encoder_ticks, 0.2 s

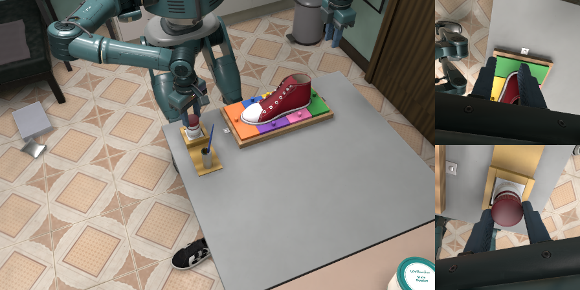R joints 101 37 -106 104 -84 79 -143, 447 -139 823, 0 0 -100, 48 -88 0, 39. L joints 108 72 -95 110 99 -100 -52, 402 351 922, -1 0 -100, 100 -1 -1, 30. Torso joints 269. Base. Camera 1222 -303 1647, -61 19 -77, 36 93 -6
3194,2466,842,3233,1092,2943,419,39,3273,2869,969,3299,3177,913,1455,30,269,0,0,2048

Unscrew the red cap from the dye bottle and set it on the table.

3201,2467,847,3234,1099,2951,407,30,3272,2869,970,3298,3177,912,1455,30,269,0,0,2048
